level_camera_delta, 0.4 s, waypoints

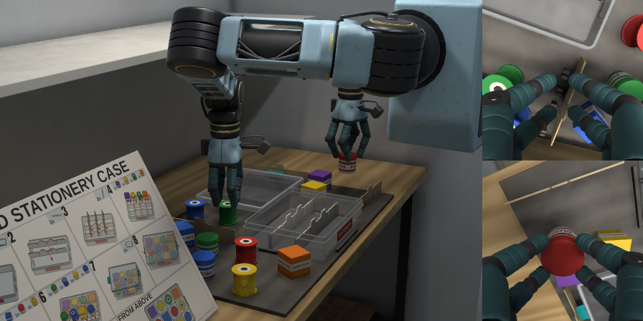R 251 458 1524, 0 100 0, -74 0 -67, 23, tips 19 -20 131, 19 20 131, -19 21 131, -19 -21 130. L -35 481 1281, 0 100 0, -17 0 -99, 11, tips 19 13 131, 19 -14 131, -19 -14 131, -19 13 131. Base. Camera 580, 0 30 95, 100 1 0

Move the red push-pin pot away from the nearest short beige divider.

R500500500500500500484t500503499i500494498m500495498r500505498 L468504493500534500499t500500500i500501500m500501500r500500501 B500500500
